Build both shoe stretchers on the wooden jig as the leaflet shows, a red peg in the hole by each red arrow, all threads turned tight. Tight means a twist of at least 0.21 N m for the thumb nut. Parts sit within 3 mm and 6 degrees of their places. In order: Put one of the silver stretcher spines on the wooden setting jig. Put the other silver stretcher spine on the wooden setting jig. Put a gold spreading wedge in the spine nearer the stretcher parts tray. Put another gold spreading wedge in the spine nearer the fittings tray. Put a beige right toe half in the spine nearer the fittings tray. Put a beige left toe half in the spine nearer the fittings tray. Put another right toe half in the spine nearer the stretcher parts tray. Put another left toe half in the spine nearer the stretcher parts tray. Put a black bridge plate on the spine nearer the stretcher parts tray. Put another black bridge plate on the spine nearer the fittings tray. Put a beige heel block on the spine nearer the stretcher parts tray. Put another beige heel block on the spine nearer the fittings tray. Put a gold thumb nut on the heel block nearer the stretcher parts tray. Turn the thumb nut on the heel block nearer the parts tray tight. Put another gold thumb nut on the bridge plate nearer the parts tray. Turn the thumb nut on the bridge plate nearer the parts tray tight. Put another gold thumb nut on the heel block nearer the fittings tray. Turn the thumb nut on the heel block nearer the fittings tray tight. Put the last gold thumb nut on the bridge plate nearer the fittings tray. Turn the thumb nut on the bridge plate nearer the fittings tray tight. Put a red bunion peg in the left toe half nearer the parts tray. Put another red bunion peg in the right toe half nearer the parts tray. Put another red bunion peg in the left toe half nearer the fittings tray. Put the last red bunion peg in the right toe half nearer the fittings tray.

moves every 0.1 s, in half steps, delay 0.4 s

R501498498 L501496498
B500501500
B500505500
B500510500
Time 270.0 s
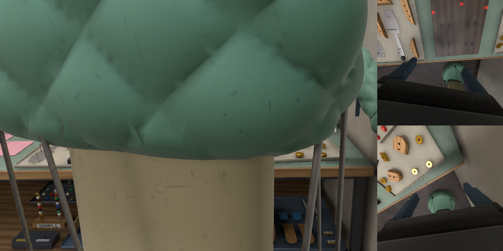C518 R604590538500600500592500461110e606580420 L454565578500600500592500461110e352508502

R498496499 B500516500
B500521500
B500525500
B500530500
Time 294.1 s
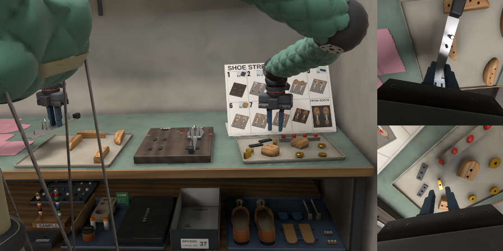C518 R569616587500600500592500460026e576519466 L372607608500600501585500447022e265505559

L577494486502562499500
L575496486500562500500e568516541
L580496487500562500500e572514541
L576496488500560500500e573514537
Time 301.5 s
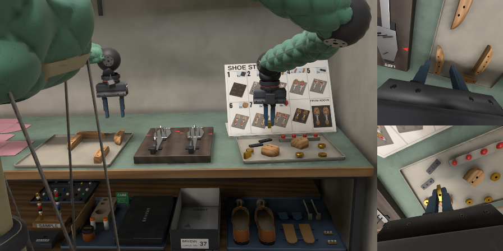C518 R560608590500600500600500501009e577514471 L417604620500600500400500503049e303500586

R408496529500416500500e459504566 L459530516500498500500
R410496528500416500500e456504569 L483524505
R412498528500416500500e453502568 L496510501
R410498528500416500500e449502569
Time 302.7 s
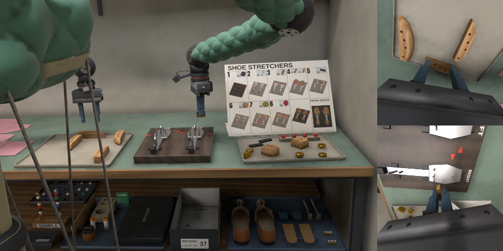C518 R499605612500600500463500593009e555510506 L395612632500600500400500500049e293499581

R416522527502420499500
R431530522502430499500
R460534512500454500500
R484528503500476500500
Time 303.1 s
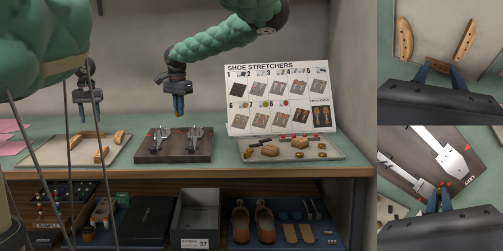C518 R479605619500600500415500553009e542509518 L395612632500600500400500500049e293499581

R497512497
hold
hold
hold
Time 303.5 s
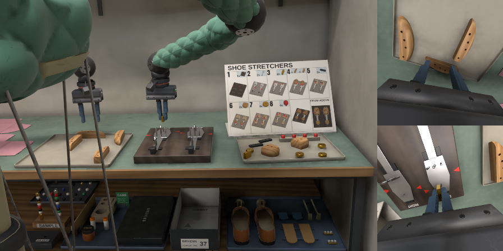C518 R467613624500600499401500512009e532512524 L395612632500600500400500500049e293499581

hold
hold
R501496496 L503496497
R503496495
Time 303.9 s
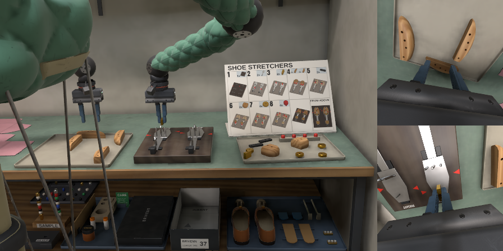C518 R467614623500600500401500510009e532512524 L395612632500600500400500500049e293499581

hold
hold
hold
R501502498
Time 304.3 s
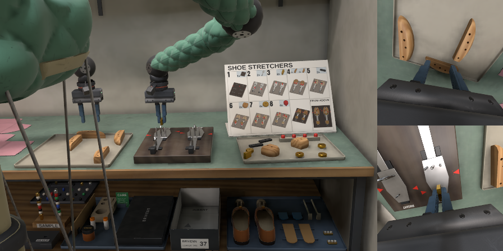C518 R467614623500600500401500510009e532512524 L395612632500600500400500500049e293499581

R504508499
R504510499500502500500
R502506499
R501504498
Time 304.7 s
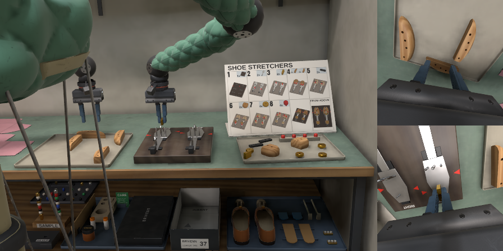C518 R467614623500600500401500510009e532512523 L395612632500600500400500500049e293499581

R501506498
R501512498
R499518498
R499518498
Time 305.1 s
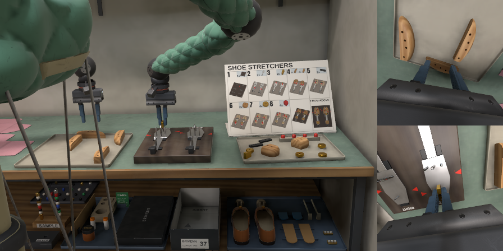C518 R467616623500600500401500511009e531514523 L395612632500600500400500500049e293499581

R501512496
hold
hold
R501498498
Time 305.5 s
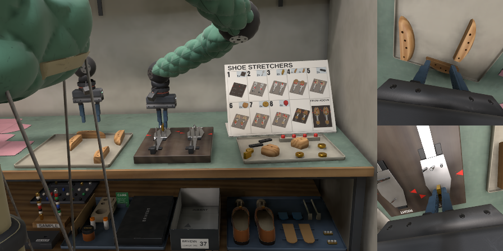C518 R467621624500600499401500511009e529516523 L395612632500600500400500500049e293499581

hold
R501498498500500500510
R501498498500500500508
hold
hold
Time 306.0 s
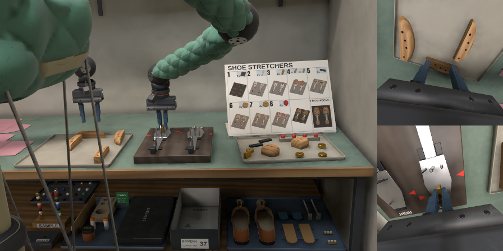C518 R467621624500600500401500511009e529516523 L395612632500600500400500500049e293499581

R499492496
R501474496
R503452495e501480510
R513428488500504500500e520468505
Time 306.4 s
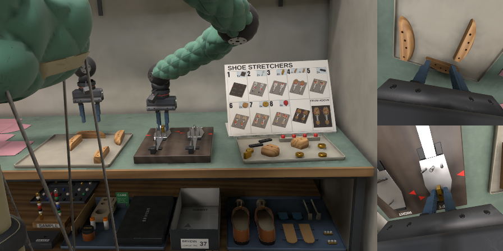C518 R467621624500600500401500511017e529516523 L395612632500600500400500500049e293499581

R528418475500508500500e539466491
R554440455501512502500e556476471
R574470439501518502503
R586490429498520501500
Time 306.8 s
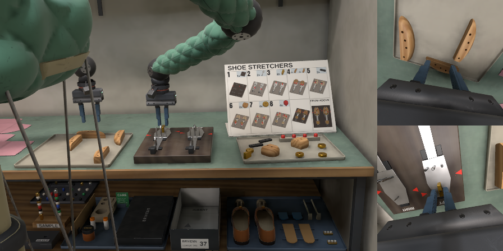C518 R468612623500600500401500512017e534511523 L395612632500600500400500500049e293499581

R587496427498520501503
R586498429500520500500
R586498429500522500500e558492441
R584498430498520501500e554492441
